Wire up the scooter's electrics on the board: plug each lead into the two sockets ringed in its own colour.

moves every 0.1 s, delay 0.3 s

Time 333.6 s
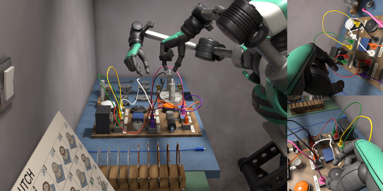C517 R496599678544583466435504424016t514525624i515569625m506544574r490540566l479539559e568583708 L518583615482596476581500441011t515471624i516434625m506456574r490460566l479461560e559532527

R512480447503509504500 L452521476495513507500e491519484
R513485445503509503500 L453524475495513507500e490522485
R513489444503509503500 L453524475496513506500e491523485
R512494443503508503500 L454525476496512506500e491524487
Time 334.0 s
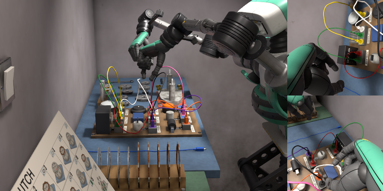C517 R500587658533588466425502433016t514525624i515569625m506544574r490540566l479539559e573580712 L497589605470591472568500426011t515471624i516434625m506456574r490460566l479461560e555539519

R512497443503508503500 L454526476496512507500e492524488
R513502443503508503500 L455528476496513508500e493524489
R513506443503507503500 L456529476497513508500e492525492
R512512445502505502500 L456530477497514508500
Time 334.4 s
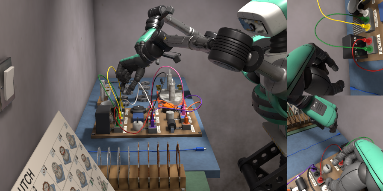C517 R504582636525591466418502443016t514525624i515569625m506544574r490540566l479539559e572577711 L478598595458587473554500416011t515471624i516434625m506456574r490460566l479461560e551548514

R511518446 L457531477497514508500
R510526450 L459533477497516509500
R509533456 L462532479498517510500
R507538466e488508488 L469529483498516510500
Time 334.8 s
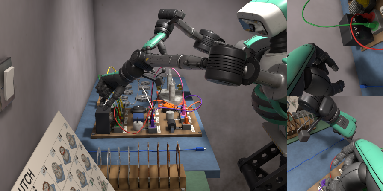C517 R509584613519593469413501451016t514525624i515569625m506544574r490540566l479539559e565575705 L460609586445580478538500407011t515471624i516434625m506456574r490460566l479461560e548558511

R506539475499500500500 L477523487499514509500
R504536485 L487517491499512508500
R503530492 L493513494499510507500
R501522497 L497508497499508505500
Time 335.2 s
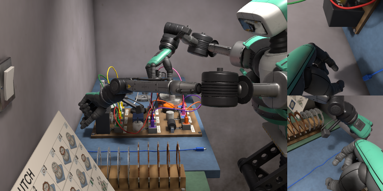C517 R512594597518593469413501451016t514525624i515569625m506544574r490540566l479539559e557577698 L445621579433573488519501402011t515471624i516434625m506456574r490460566l479461560e544574509

R501515499 L499504499500505503500
R500508500 L500501500500503502500
hold
hold
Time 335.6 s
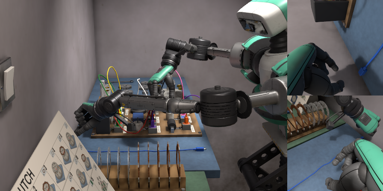C517 R513609591518593468413500451016t514525624i515569625m506544574r490540566l479539559e556582697 L439627576425566498503501400011t515471624i516434625m506456574r490460566l479461560e544584508

hold
L500507500
L500515500
L500525500500501499500
L499529500e499514506
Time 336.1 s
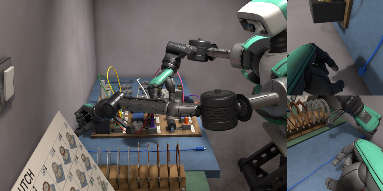C517 R513611591518593468413500451016t514525624i515569625m506544574r490540566l479539559e556582697 L439628576423564500500501400011t515471624i516434625m506456574r490460566l479461560e545586508

L500528500
L500522500
L501516499
L500509500
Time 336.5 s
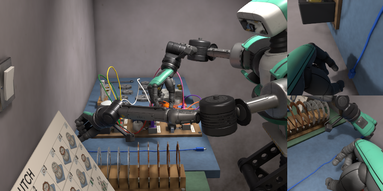C517 R513611591518593468413500451016t514525624i515569625m506544574r490540566l479539559e556582697 L439636575424565501499501400011t515471624i516434625m506456574r490460566l479461560e544590510

L500504500
L500504500t501494499i501505499
Lt502486496i502513496m500500497r500500497l501499498
Lt503479493i504521493
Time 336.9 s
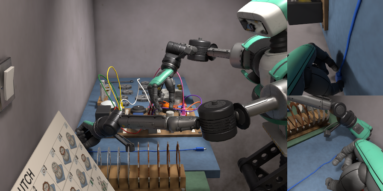C517 R513611591518593468413500451016t514525624i515569625m506544574r490540566l479539559e556582697 L439643575424565501499501400011t515471624i515434625m506456574r490460566l479461560e544594511

Lt502485495i503517494m500500497r500500497l501500497
Lt501490497i502513496m500500497r500500497l500500497
Lt501495499i501509498m500500497r500500497
L500503498t500504501i500500501m500500497r500500497l500500498
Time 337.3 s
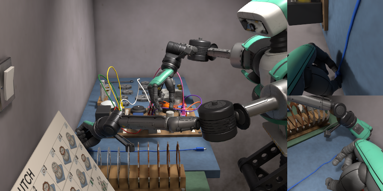C517 R513611591518593468413500451016t514525624i515569625m506544574r490540566l479539559e556582697 L439643576423564501499501400000t515462622i516440624m506456571r490460564l479461558e544594511

L500501498t500507502i500497501m500500497r500500497l500499498
L500500499t500501500i500501499r499499499
Lt501492499i501508498
Lt501489497i501511497m500500498r500499499l500499499
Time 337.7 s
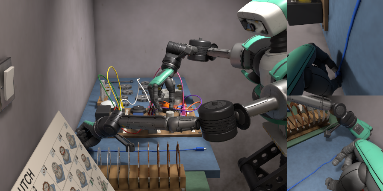C517 R513611591518593468413500451016t514525624i515569625m506544574r490540566l479539559e556582697 L439643576424564501499501400001t515463622i516440624m506456568r490460560l479461555e544594511

Lm500499498l500499498
Li501510497r500499498
Lt501496499i501506499m500499499
Lt501497499i501504499r500499499
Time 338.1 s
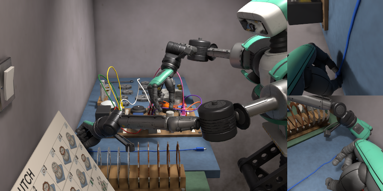C517 R513611591518593468413500451016t514525624i515569625m506544574r490540566l479539559e556582697 L439643575424565501499501400000t515464623i516441624m506456565r490459559l478459553e545594511

Lt501495499i501505498r500499499
Lt501493498i501507498
L500498500t500491497i501509497r499499499
R501498499 L502488502499498500500t501491497
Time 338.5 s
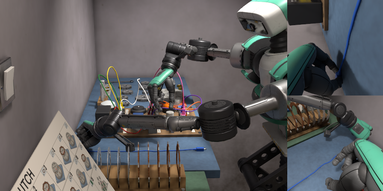C517 R513611591518593468413500451016t514525624i515569625m506544574r490540566l479539559e556582697 L439643575424565501499501400001t515464623i516441625m506455563r490458557l478459552e544594511

R501498498 L505476504500497500500t501492498i501508498m500500499
R502499497 L510463510500495500500t501494498i501507498e500462493
R503503497 L514457512500494500500t500498500i500503499m500501500e501452495
R503506497 L516449513500493500500i501504499m500501502r500500501e504446497
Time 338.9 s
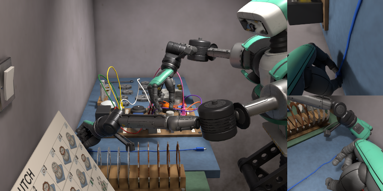C517 R513611591518593468413500451016t514525624i515569625m506544574r490540566l479539559e556582697 L439642575424565501499501400001t515464623i516441624m506455563r490457556l478459551e544593510

R502508498 L517447509500492500500t501495499i501505499e508452496
R501508499 L519445503500491500500t501493498i501506498e511459493
R501508499 L520445497500491500500t501492497i501507497m500499499r500500499e513464490
R501507499 L520445494500491499500t501491497i501509497e515468491
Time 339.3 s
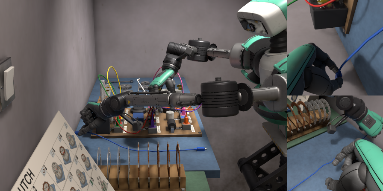C517 R514612590518593468413500451016t514525624i515569625m506544574r490540566l479539559e556583696 L444625580424565494508500400001t515465624i516441625m506456563r489457556l478459551e545575508

R500507499 L520445493501491499500t501490497i501510497e517471490
R500508500 L521446492500491499500e517474491
R500508500 L523446491500491500500t501492497i501508497e518475491
R501509500 L525450489500491500500t501490497i501509497r500499500e518477492
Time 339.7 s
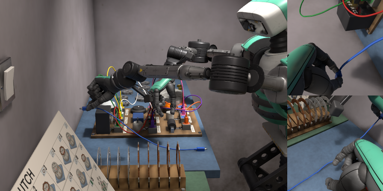C517 R514615589518593468413500451016t514525624i515569625m506544574r490540566l479539559e556584696 L452603579425564485519500402001t515464623i516442624m506455563r490458556l478459551e550560504

R500507499 L527450488500490500500i502510497
R500508499 L529452487500490499500
R501508499 L532453487500490499500i502511496
R501508500 L534455486500490499500e523481493
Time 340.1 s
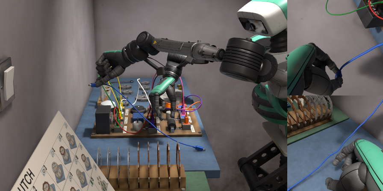C517 R514618589518593468413501451016t514525624i515569625m506544574r490540566l479539559e556585696 L459585576427565477530500405001t515464623i516442625m506455563r490458556l478459551e558550501

R501508500 L537458486500490500500e524481493
R500508500 L537463487499491500500e523484493
R500506500 L537467489499491500500t502489497e516491493
R500507500 L535474490500492499500e508500493
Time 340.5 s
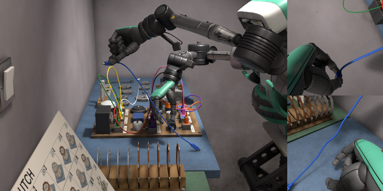C517 R514622589518593468413500451016t514525624i515569625m506544574r490540566l479539559e556587696 L471566570431565468542500409001t515464624i516442625m506455563r490457556l478459551e566542497

R500506500 L533479491500492499500e504504493
R500505500 L530484492500493499500e503504495
R500504500 L528486493500494499500e502503496
R500503500 L526489494500495499500e503501496
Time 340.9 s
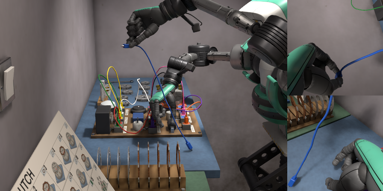C517 R515625589518593468413500451016t514525624i515569625m506544574r490540566l479539559e556588696 L488550564436564459554500416001t515464624i516442625m506455563r490457556l478459551e573539494

R500503500 L523492495500496499500
R501503500 L518495496499497500500t501491497i501508497r500500499
L514496497499498500500t501495498i500504499e501501499
R500501500 L510497498500498500500t501496499i500503499m500500501r500501501e498503499
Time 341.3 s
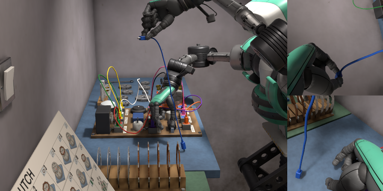C517 R514627589518593468413500451016t514525624i515569625m506544574r490540566l479539559e556589696 L500544560440565453561500421001t515464624i516442625m506455563r490457556l478459551e574540491

L507499499m500501502l501500501e497504499
L504501499r500501502
L502503499i501505499m500500502l501501501
hold
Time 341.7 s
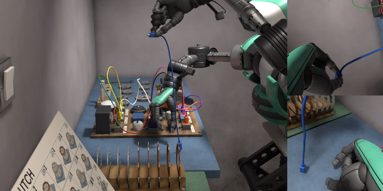C517 R515628589518593468413500451016t514525624i515569625m506544574r490540566l479539559e556589696 L506543559441565451564500423001t515464624i516441625m506455563r490457556l478459551e575540490

hold
hold
R505505492500497497500
R510511483501494495500
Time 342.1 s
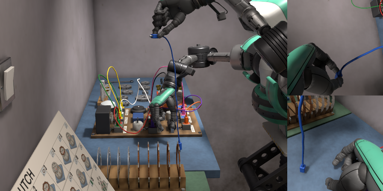C517 R515628589518593468413500451016t514525624i515569625m506544574r490540566l479539559e556589696 L507543559442565451564500423001t515464624i516441625m506456565r490458558l479459552e575541490

R513515477501494495500 L500500500
R513514478500496496500
R509509486500498498500
R505503494
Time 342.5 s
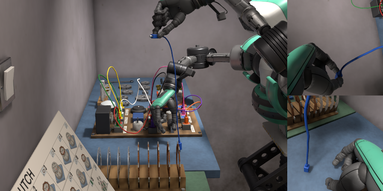C517 R516630586523592469415503448016t514525624i515569625m506544574r490540566l479539559e554590694 L507543559442565451564500423001t516464624i516441625m506455566r490458558l479460553e575541490

R501500500
Re500496501
hold
hold
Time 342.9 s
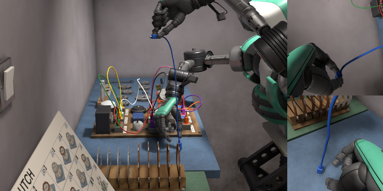C517 R520634580527592471417507445016t514525624i515569625m506544574r490540566l479539559e552592689 L507543559442565451564500423001t516464624i516441625m506455566r490458558l479460553e575541490

hold
R505506493
R508512487501500500500
R510511484
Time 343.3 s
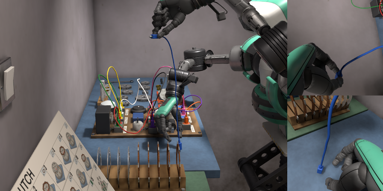C517 R520634580527592470417507445016t514525624i515569625m506544574r490540566l479539559e552591690 L507543559442565451564500423001t516464624i516441625m506455566r490458558l479460553e575541490

R508504487
hold
R502500498
hold
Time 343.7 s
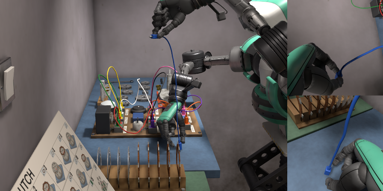C517 R523637575527592471417507445016t514525624i515569625m506544574r490540566l479539559e550593686 L507543559442565451564500423001t516464624i516441625m506455566r490458558l479460553e575541490

Rt501503500i500498500
Rt501505500i500496500
hold
Rt500504500i500496500
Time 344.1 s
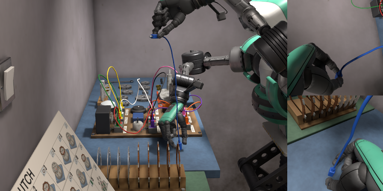C517 R524638574527592471417507445016t514525624i515569625m506544574r490540566l479539559e549593685 L507543559442565451564500423001t516464624i516441625m506455566r490458558l479460553e575541490

Rt500504500i500496500
Ri500496500
Rt500504500i500496500
Rt499504500i500495500
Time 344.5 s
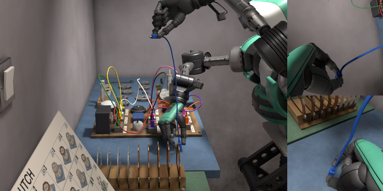C517 R524638574527592471417507445009t515530624i515565625m506543574r490540566l479539559e549593685 L507543559442565451564500423001t516464624i516441625m506455566r490458558l479460553e575541490

Ri500495500
Rt500502500i500497500
Rt501504498i501496498m500500499
Rt501510497i501492497m500500497r500500497l500500498
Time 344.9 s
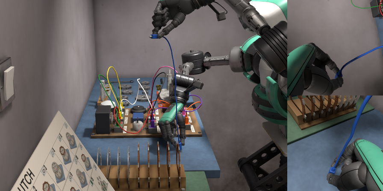C517 R524638574527592471417507445002t515534624i516560626m506543574r490540566l479539559e549593685 L507543559442565451564500423001t516464624i516441625m506455566r490458558l479460553e575541490

Rt501513496i502488496
Ri502489496m500500497r500500497l501500497
Rt501512496i502488496m500500497r500500497
Rm500500497l501501498
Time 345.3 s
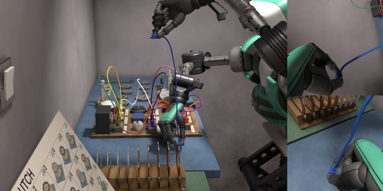C517 R524638574527592471417507445001t515535624i516558625m506544573r490540565l479539559e549593685 L507543559442565451564500423001t516464624i516441625m506455566r490458558l479460553e575541490

Rm500500497r500500497l500500498
hold
Rm500500497r500501497l500500498e501507500
Re503520498
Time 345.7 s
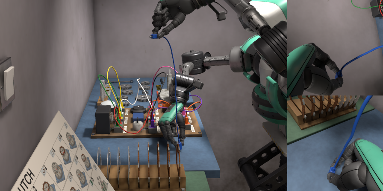C517 R524638574527592471417507445000t515536624i516558625m506544569r490540561l479540555e549593685 L507543559442565451564500423001t516464624i516441625m506455566r490458558l479460553e575541490

Rm500500497r500501497l500501498e506531496
Re507535494
Rm500500497r500501498l500501499e509535492
R500500500e510536490
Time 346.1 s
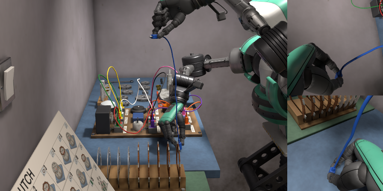C517 R524638574527592471417507445000t515536624i516558625m506544566r490541558l479540553e550597685 L507544559442565451564500423001t516464624i516441625m506455566r490458558l479460553e575541490

Re511535488 Lt499495499l500500501
Re512534487
Re509525489
hold
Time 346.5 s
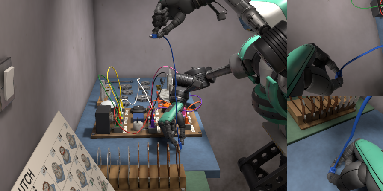C517 R524637574527592471417507445000t515536624i516558625m506544563r490542556l478541551e553610682 L507543559442565451564500423001t515465624i516441625m506455566r490458558l479460553e575541490

R500500500500501500500
R500499500
hold
Lt502495498
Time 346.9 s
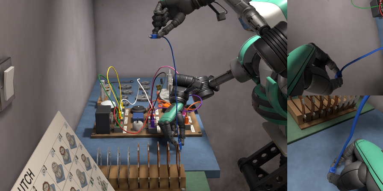C517 R524638574527592471417507445000t515536624i516558625m506544563r490542556l478541551e556620678 L507543559442565451564500423001t514464624i516441625m506455566r490458558l478460553e575541490

R501496500500499500500 L503502501501499499500
R504485500500496500500 L509506502503499496500
R507472501500494501500 L516511503505498494500
R510461503499492501500 L523515505507497491500
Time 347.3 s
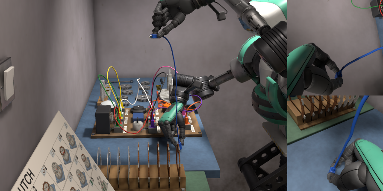C517 R524638574527592471417507445000t515536624i516558625m506544563r490542556l478541551e556620678 L507543559442565451564500423001t515464624i516441625m506455566r490458558l478460553e575541490

R512454506499490501500 L527519509509496489500
R515450512500487501500 L528522514511495488500t500495499i500506498
R517450520500486502500 L527524518512495488500t500496499
R517454529499486502500 L526524522512495488500e498498503
